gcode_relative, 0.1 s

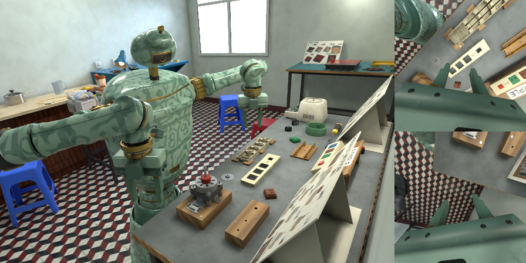R 427 -338 209, 0 -1 -100, 87 50 0, 56. L 411 223 198, 1 0 -100, 80 60 0, 46. Base. Camera 865 -620 581, -62 69 -39, 76 64 -8

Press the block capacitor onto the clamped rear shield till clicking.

T2 G91 G1 X0.2 Y28.6 Z0.2 A0.4 B0.2 C6.4 S46.4
